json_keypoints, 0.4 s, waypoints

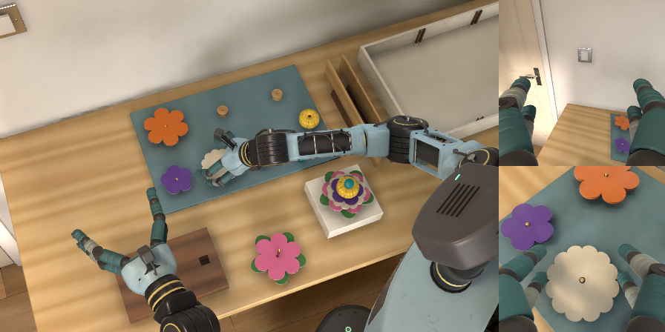R 616 -112 41, 64 11 -76, 17 -99 0, 81, tips 19 -48 131, 19 49 131, -19 52 131, -19 -51 131. L 538 246 472, 93 -37 -7, -37 -93 -1, 112, tips 19 66 131, 19 -66 131, -19 -66 131, -19 66 131. Base. Camera 150 486 1476, 24 -39 -89, -82 -56 3
{"right": {"points": [539.6, -125.1, 132.1, 607.5, -62.6, 40.4, 624.8, -161.6, 40.8], "thumb": [18.6, -47.5, 131.1], "index": [18.6, 49.2, 131.3], "middle": [-18.6, 51.7, 131.1], "ring": [-18.6, -50.9, 131.0]}, "left": {"points": [426.5, 289.9, 480.9, 513.7, 184.7, 471.7, 562.1, 307.2, 472.9], "thumb": [18.6, 66.1, 131.0], "index": [18.6, -66.2, 131.0], "middle": [-18.6, -66.2, 131.0], "ring": [-18.6, 66.2, 131.0]}, "base": [0.0, 0.0, 0.000]}

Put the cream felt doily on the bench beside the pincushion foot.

{"right": {"points": [539.6, -125.1, 132.1, 611.4, -85.1, 40.5, 620.9, -139.2, 40.8], "thumb": [18.6, -35.7, 131.1], "index": [18.6, 30.0, 130.0], "middle": [-18.6, 29.2, 129.8], "ring": [-18.6, -29.5, 129.7]}, "left": {"points": [426.5, 289.9, 480.8, 513.7, 184.7, 471.6, 562.1, 307.2, 472.9]}, "base": [0.1, -0.1, 0.000]}
